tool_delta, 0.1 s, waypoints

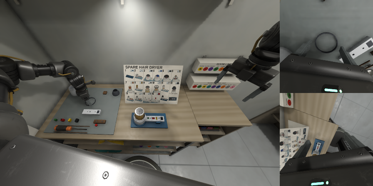R 396 302 281, 0 100 0, 52 0 -86, 110. L -401 602 449, 0 100 0, 46 0 -89, 92. Base. Camera 643, 0 76 65, 100 0 0

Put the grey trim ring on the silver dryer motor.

R500499500 L500500509499500500500
